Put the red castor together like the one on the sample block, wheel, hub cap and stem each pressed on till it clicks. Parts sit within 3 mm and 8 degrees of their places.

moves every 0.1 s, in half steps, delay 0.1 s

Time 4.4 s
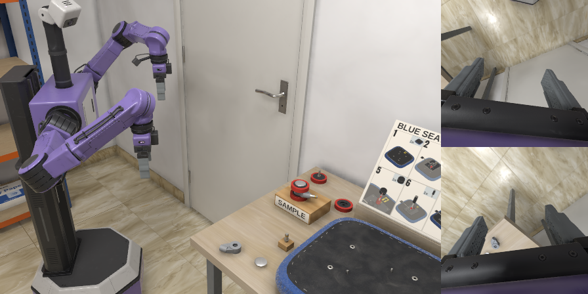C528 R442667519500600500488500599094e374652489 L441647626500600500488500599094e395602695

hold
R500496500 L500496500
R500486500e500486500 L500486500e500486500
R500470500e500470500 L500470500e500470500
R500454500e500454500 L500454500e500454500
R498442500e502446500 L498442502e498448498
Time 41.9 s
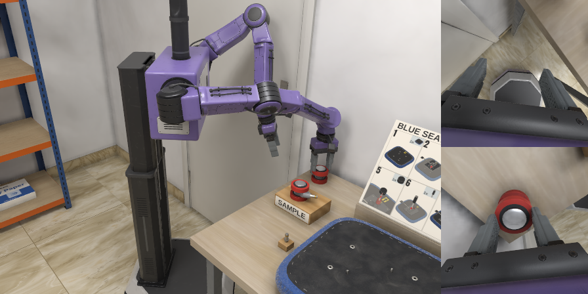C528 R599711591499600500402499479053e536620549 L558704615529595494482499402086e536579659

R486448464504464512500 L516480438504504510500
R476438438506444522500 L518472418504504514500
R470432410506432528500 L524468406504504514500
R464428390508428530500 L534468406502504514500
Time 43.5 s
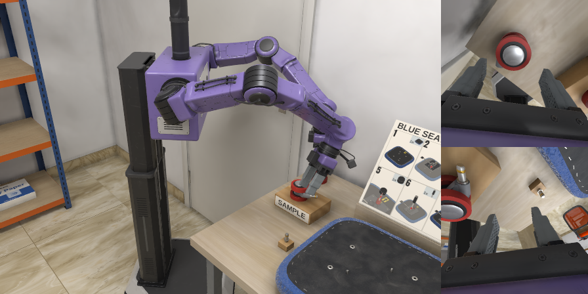C528 R566690515454585474525484404053e526595505 L597705591500600500473500404086e547611645

R434552404506430528500
R448546420506436526500
R466536442504450520500
R478526460502462516500e502502502
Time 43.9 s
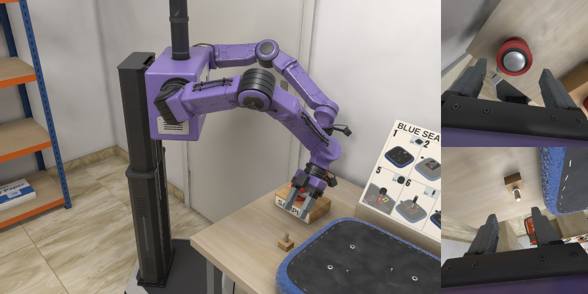C528 R555699498455579458564495423053e524596501 L598705591500600500473500404086e547611645

R488514478502478508500e502498504
hold
hold
hold
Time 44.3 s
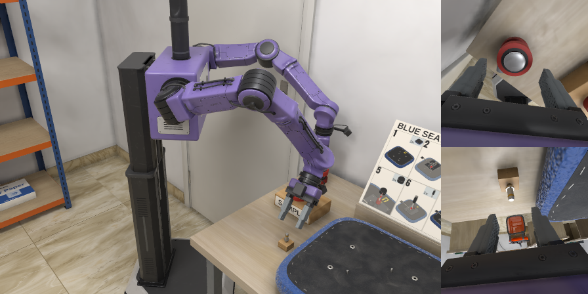C528 R553702494457577453574500432053e524596502 L598705591500600500473500404086e547611645

hold
R496514498500500502486
R492528498
R490540496
R492542494498500500500
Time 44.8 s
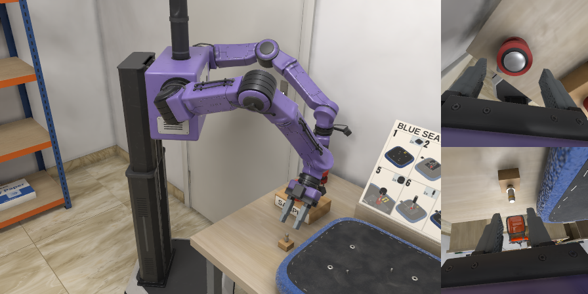C528 R552705494456577453573500432039e525599502 L598705591501600500473500404086e547611645

R492542494
R494538494
R496528496
R498520498
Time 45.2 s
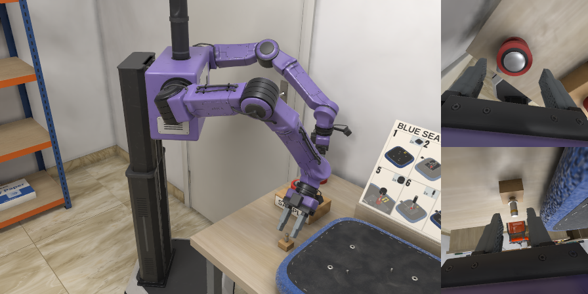C528 R551711493456576452573500432039e527603502 L598705591501600500473500404086e547611645

R498512500
hold
hold
hold
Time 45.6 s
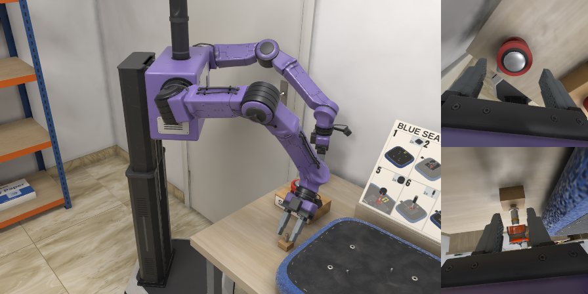C528 R550714492456576452573500432039e527605502 L598705591501600500473500404086e547611645

R500498500500500500460
hold
hold
hold
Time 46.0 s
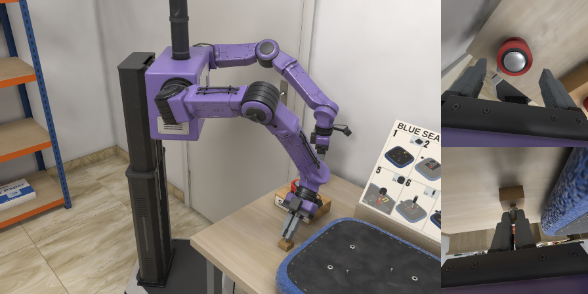C528 R551714492456576452573500432009e527605502 L598705591500600500473500404086e547611645

L500502500
R498492500 L500514500
R498482500 L500528500
R498470500 L498546502502500502500
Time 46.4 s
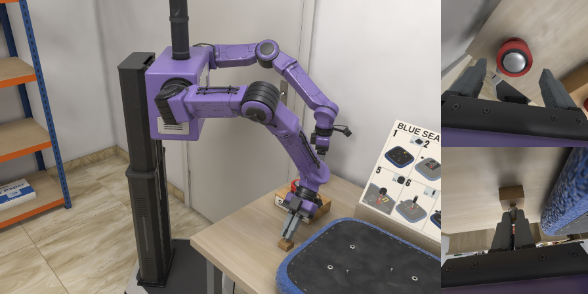C528 R550713492457576452574499432009e527604502 L598708591500600500473500404086e548612645

R500466500 L498558504
R500468500 L498562502
R500476500 L500558502
R500484500 L500548500
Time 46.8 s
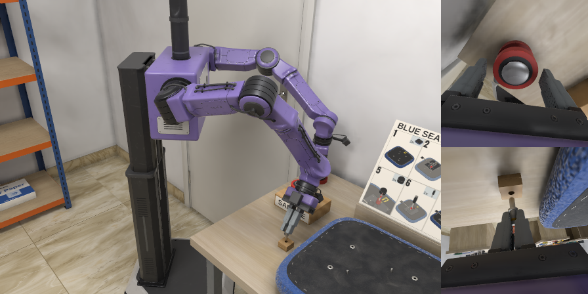C528 R550708492456576452573500432009e526601501 L598717591499600501473501404086e548618643

L500536500
L498520500
L500508500
hold
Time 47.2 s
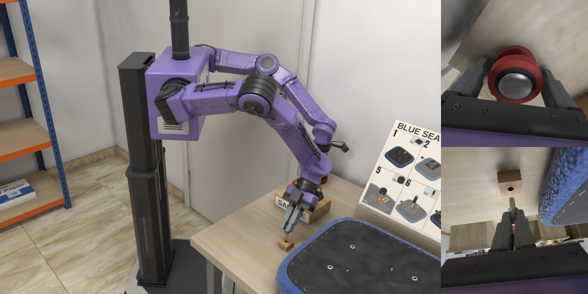C528 R550707492456576452573500432009e525599501 L598723591499600501473501404086e547624641

hold
hold
R500490518504506488500 L500500500500500500460
R496478540508514474500 L500500500500500500460
R486464580512524458500 L500500500500500500460
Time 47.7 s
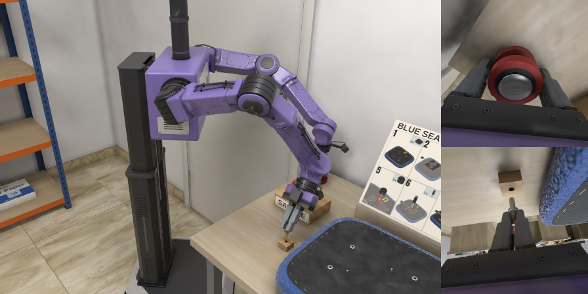C528 R550705495460580455571496430009e523597499 L598723591499600501473501404066e547624641

R472458612514530448500 L498498500500500498490
R466460636516532444500 L498498500500500500490
R466466644516530446500 L500498502500500500490
R470476648516528450500
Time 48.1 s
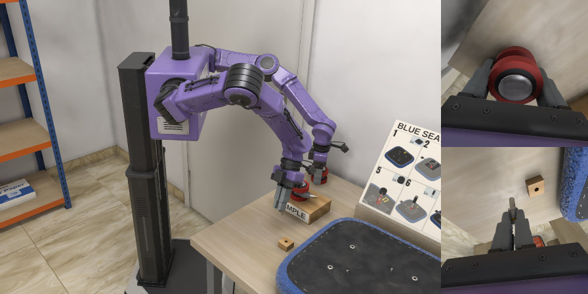C528 R545698517482593468553482417009e514588492 L598723591500600501473501404066e547624641

R480484652516528452500 L500500500
R492494654516528452500e532496546
R504502656516528452500
R518514654516526452500
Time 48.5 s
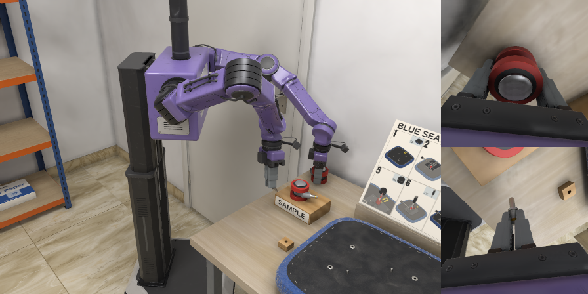C528 R543696540503597476535476409009e515586495 L598723591500600501473501404066e547624641

R532522652516526452500
R548534646514526452500
R560540640514526452500
R572548632514526452500
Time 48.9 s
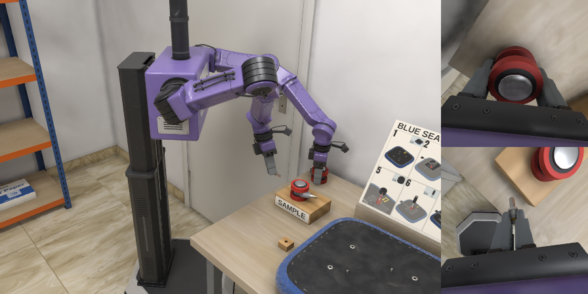C528 R549701566528594481512477403009e527590513 L598723591500600501473501404066e547624641

R580552624516524450500
R588558616516526450500
R592558608514526448500
R590554596514526450500
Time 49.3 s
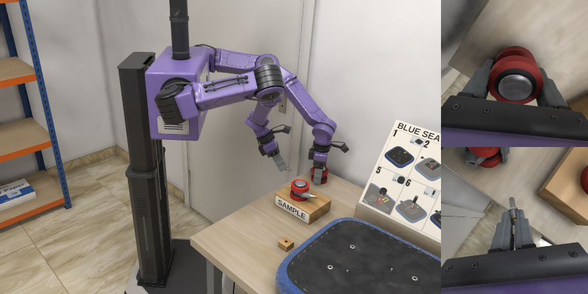C528 R566711590554582481487486402009e536607541 L598723591500600501473501404066e547624641

R580548582514524452500e498606586
R560536560512520458500e494602554 Le500500500
R540526540508516466500e492586532
R522512520504510480500
